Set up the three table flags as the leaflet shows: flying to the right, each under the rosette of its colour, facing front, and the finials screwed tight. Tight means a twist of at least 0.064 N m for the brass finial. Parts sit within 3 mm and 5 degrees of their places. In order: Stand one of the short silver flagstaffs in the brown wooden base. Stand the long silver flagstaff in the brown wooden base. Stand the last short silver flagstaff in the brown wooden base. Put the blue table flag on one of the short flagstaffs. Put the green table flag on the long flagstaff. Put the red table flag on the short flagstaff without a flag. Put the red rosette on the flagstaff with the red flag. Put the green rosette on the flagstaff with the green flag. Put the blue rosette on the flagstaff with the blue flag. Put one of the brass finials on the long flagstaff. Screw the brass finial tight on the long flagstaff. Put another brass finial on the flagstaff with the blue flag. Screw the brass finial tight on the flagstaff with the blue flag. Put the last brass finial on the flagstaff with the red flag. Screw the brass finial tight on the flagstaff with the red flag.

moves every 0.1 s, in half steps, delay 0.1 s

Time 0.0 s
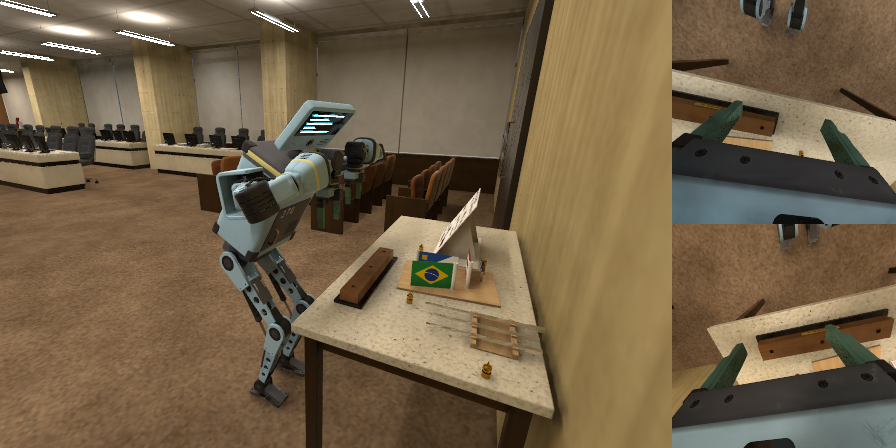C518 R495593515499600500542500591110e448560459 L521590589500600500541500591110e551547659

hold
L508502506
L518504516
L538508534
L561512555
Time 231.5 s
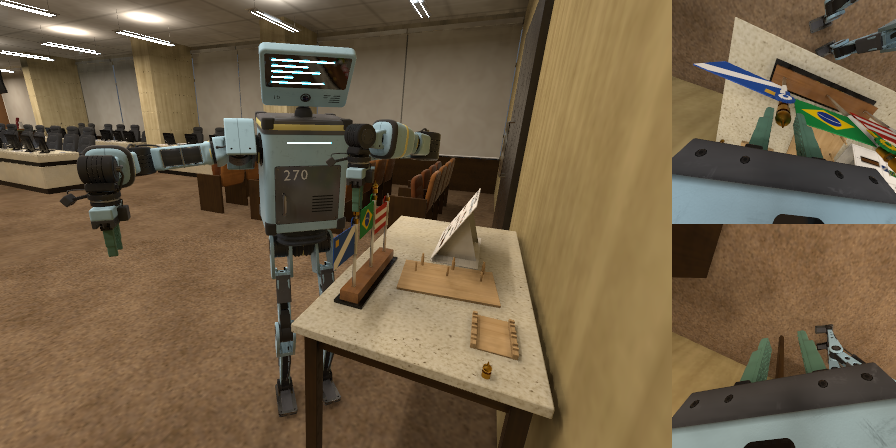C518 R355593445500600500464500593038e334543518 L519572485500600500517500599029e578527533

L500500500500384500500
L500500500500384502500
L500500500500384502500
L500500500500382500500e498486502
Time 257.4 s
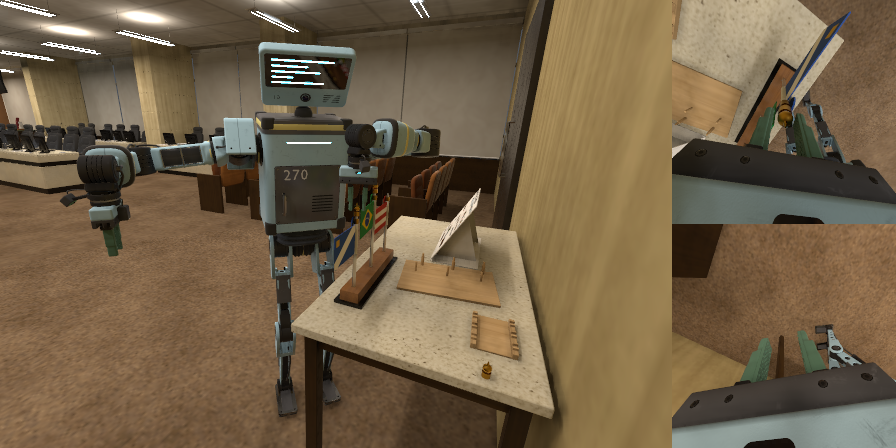C518 R355593445500600500464500593038e334543519 L519572485500600500401500489029e578524534

L500500500500384500500
L500500500500384500500
L500500500500410500496
L500500500500456500500
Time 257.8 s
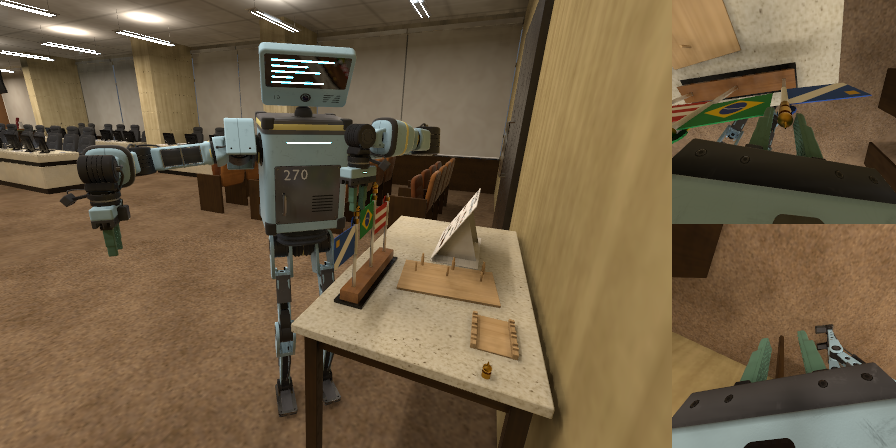C518 R355593445500600500464500593038e334543519 L519572485500600499434500425029e578522534

L500500500500488500496
L500500500500500500496
hold
L500500500500502500496
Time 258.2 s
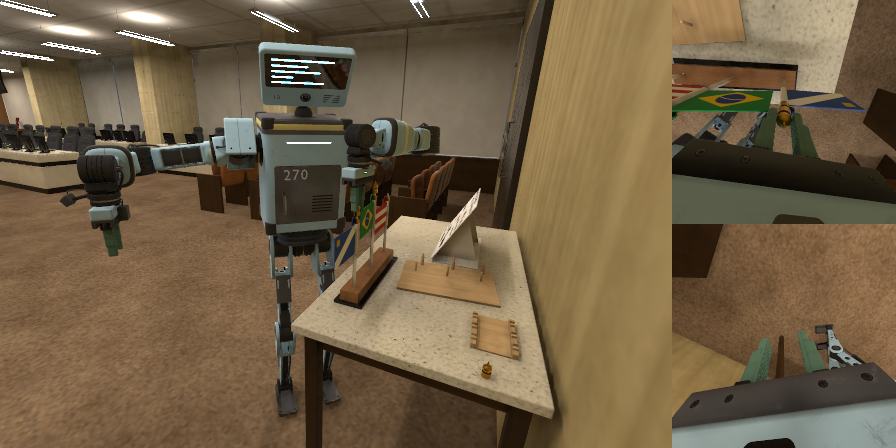C518 R355593445500600500464500593038e334543519 L519572485500600500443500418021e578522534

hold
L500500500500500500496
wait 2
L500500500500548500500e500496500
L500500500500594500500
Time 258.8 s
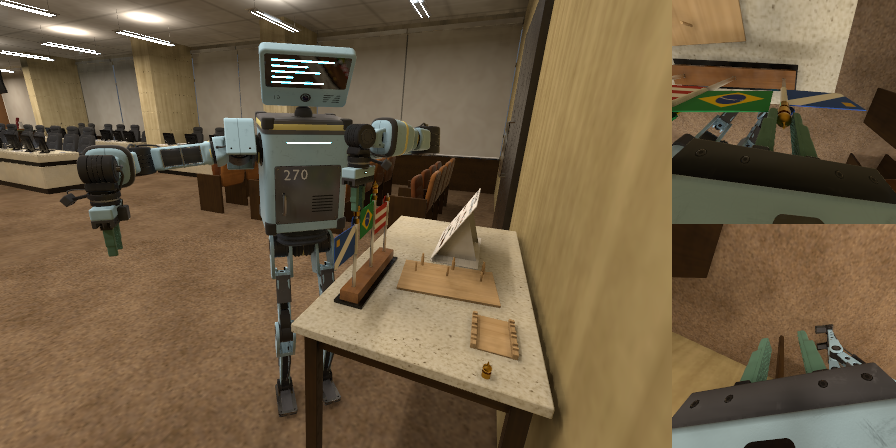C518 R355593445500600500464500593038e334543519 L519572485500600500432500427019e578522534

L500500500500614500500
L500498500500614500500
L500498500500614500500
L500500500500616498500
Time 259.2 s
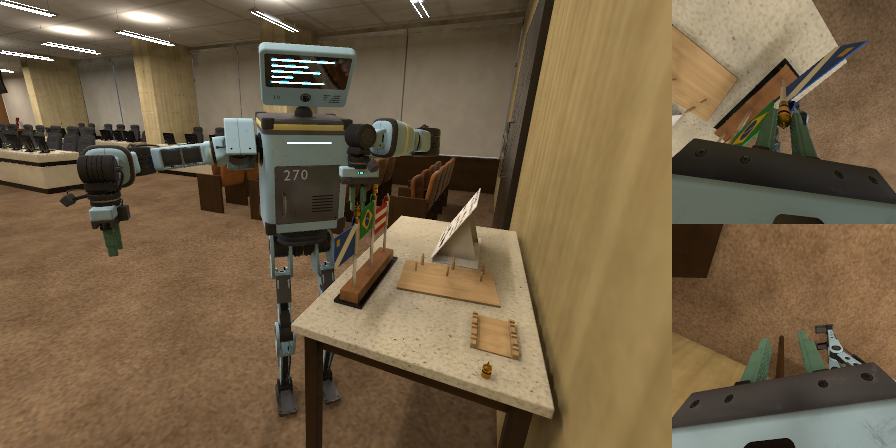C518 R355593445500600500464500593038e334542519 L519572485500600500400500503019e578524533

L500500500500614498500
L500500500500614498500
L500500500500614500500
L502500500500614500500
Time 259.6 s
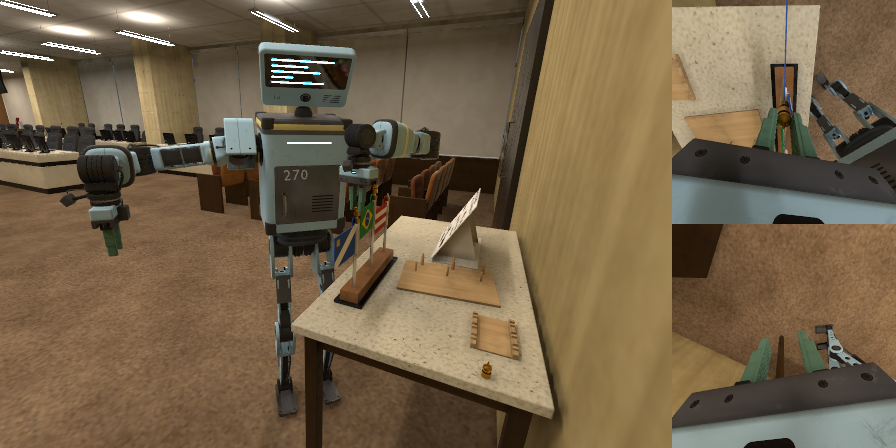C518 R355593445500600500464500593038e334542519 L519572485500600500436500577019e578526533

L502498500500616498500e500500500
L500498500500616498500
L498498500500616500500
L498500500500614500500
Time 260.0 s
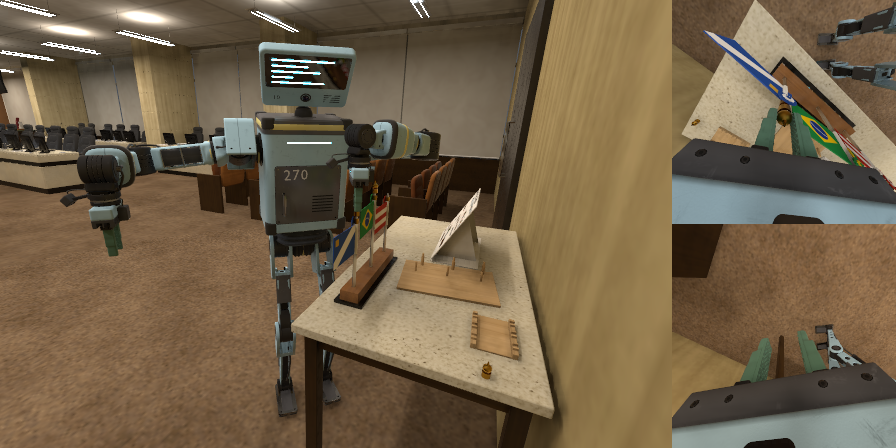C518 R355593445500600500464500593038e334542519 L519572485500600500517500599020e578527533

L500500500500602500500
L500500500500590500500
L500500500500582500500
L500500500500580498500
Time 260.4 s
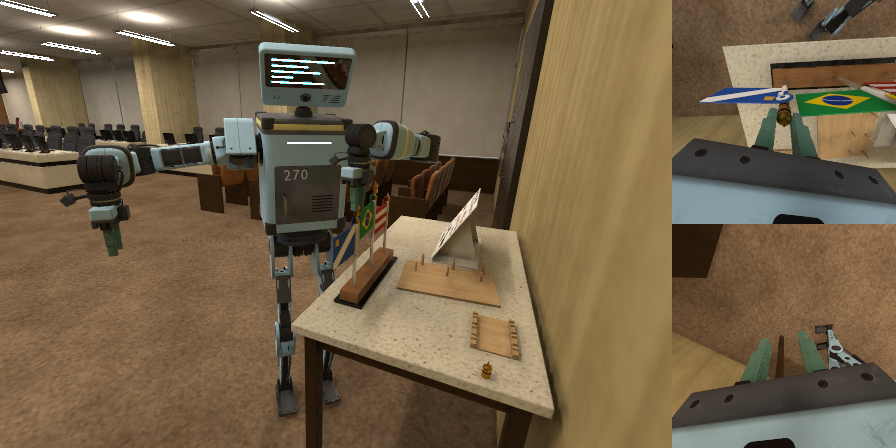C518 R355593445500600500464500593038e334542519 L519572485500600500571500571020e578528533

L500500502500580498500
L500500502500582500500
L502500500500582500500e502498502
L502500500500580500500
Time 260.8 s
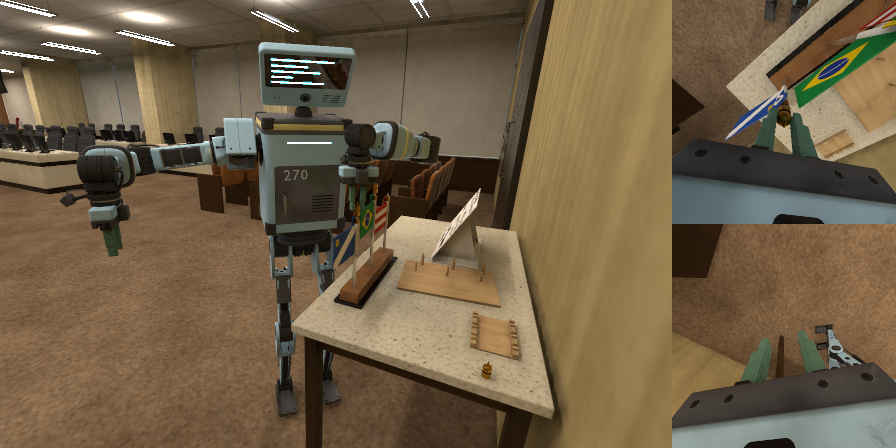C518 R355593445500600500464500593038e334542519 L519572485500600499599500511020e578529533

L500500500500580500500
L500500500500582498500
L500500500500582498500
L500500500500576500515
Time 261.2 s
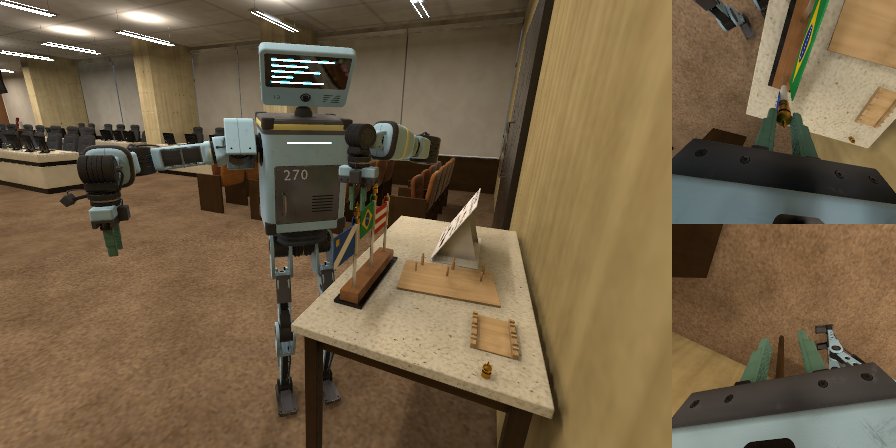C518 R355593445500600500464500593038e334543519 L519572485500600500588500453020e578530533

L500500500500548500514
hold
L500500500
hold
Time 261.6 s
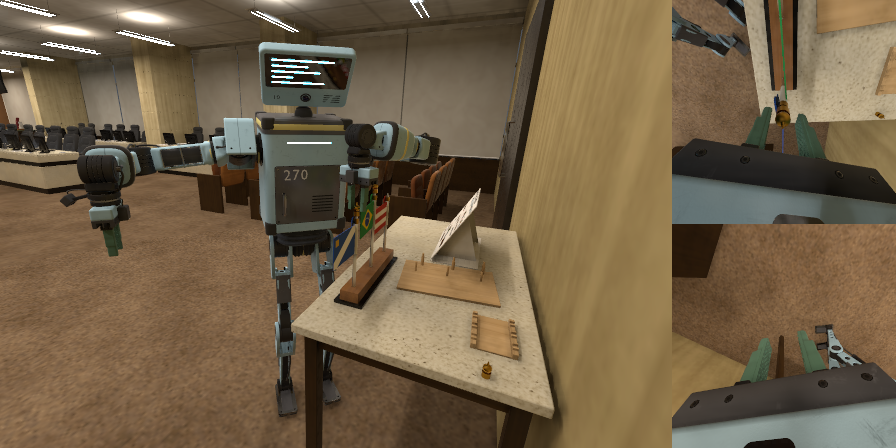C518 R355593445500600500464500593038e334543519 L519572485500600500576500436034e577530533

L500500500500500500500
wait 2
L500500500500452500496
L500500500500404500500
L500500500500386500500
L500500500500388502500e502490502
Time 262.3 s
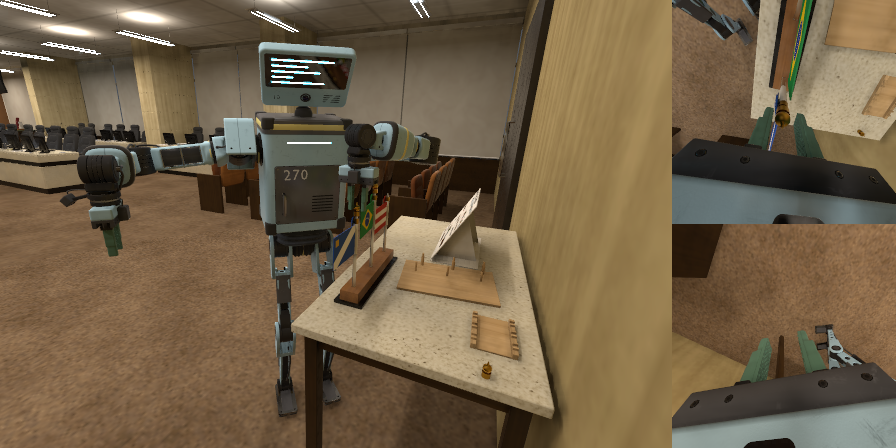C518 R355593445500600500464500593038e334543519 L519572485500600500597500476030e577530532

L500500500500386502500
L500500502500386500500
L498500500500384500500
L498500500500384502503
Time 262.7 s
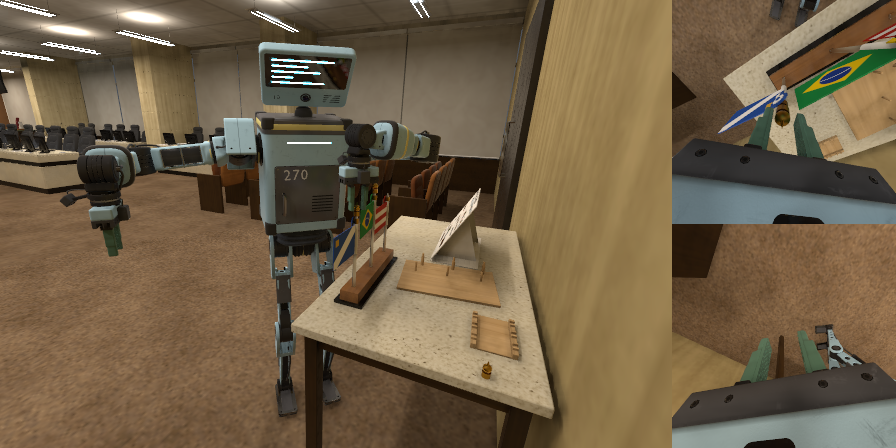C518 R355593445500600500464500593038e334542519 L519572485500600500588500547030e578528533

L500500500500386502500
L500500500500386500496
L500500500500386500500
L500500500500384500500e500488502
